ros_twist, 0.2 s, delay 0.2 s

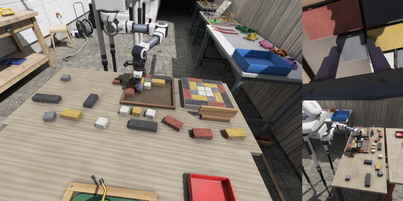R 590 252 854, 0 -1 -100, -100 1 0, 49. Base. Camera 1328 365 1405, -74 -2 -68, -9 99 6

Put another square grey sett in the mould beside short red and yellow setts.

twist: {linear: {x: -0.001, y: -0.001, z: -0.003}, angular: {x: 0.00, y: 0.00, z: 0.00}}
gripper: {position: 0.064}
cmd_vel: {linear: {x: 0.000, y: 0.000}, angular: {z: 0.00}}
